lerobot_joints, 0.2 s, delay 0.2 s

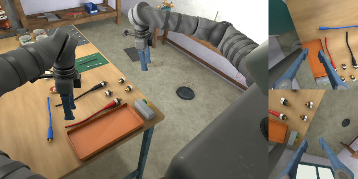R joints 85 40 -80 87 135 -138 67, 566 -282 187, -10 -17 -98, 52 -85 10, 44. L joints 100 33 -100 101 -119 112 -91, 507 148 194, -5 11 -99, 85 -52 -10, 38. Camera 62 264 711, 52 -50 -69, -64 -76 6
{"right_j1.pos": 84.8, "right_j2.pos": 40.3, "right_j3.pos": -79.6, "right_j4.pos": 86.9, "right_j5.pos": 135.4, "right_j6.pos": -138.2, "right_j7.pos": 66.9, "right_grip.pos": 35, "left_j1.pos": 100.3, "left_j2.pos": 32.6, "left_j3.pos": -99.6, "left_j4.pos": 100.8, "left_j5.pos": -118.7, "left_j6.pos": 111.6, "left_j7.pos": -91.3, "left_grip.pos": 31}

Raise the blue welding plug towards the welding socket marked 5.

{"right_j1.pos": 82.1, "right_j2.pos": 35.7, "right_j3.pos": -78.8, "right_j4.pos": 83.8, "right_j5.pos": 133.3, "right_j6.pos": -142.1, "right_j7.pos": 58.8, "right_grip.pos": 36, "left_j1.pos": 97.4, "left_j2.pos": 30.5, "left_j3.pos": -99.9, "left_j4.pos": 92.8, "left_j5.pos": -120.9, "left_j6.pos": 113.0, "left_j7.pos": -77.7, "left_grip.pos": 31}
